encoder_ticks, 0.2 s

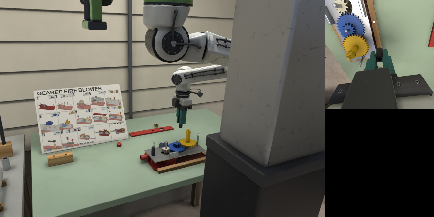R joints 99 82 -121 134 62 -74 -50, 605 -234 149, 0 0 -100, 100 1 0, 17. Torso joints 566. Base. Camera -366 351 609, 84 -42 -33, -43 -90 4
3174,2986,675,3574,2757,1206,1484,17,566,0,0,2048

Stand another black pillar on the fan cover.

3255,3028,672,3607,2774,1224,1426,8,566,0,0,2048
